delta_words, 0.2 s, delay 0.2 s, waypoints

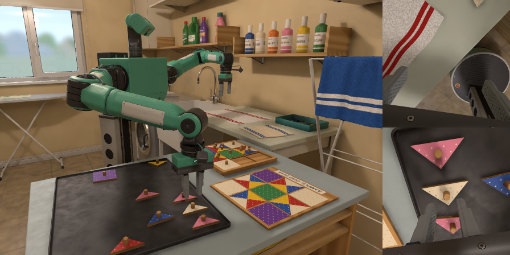R 1 377 671, -1 100 0, -91 -1 -42, 31. L 212 217 1611, 0 100 0, -50 0 -87, 110. Base. Camera 439, 0 26 96, 100 1 0

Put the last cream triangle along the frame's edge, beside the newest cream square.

R left 2 down 11 near 3 tipaway 0 L right 0 B500500500
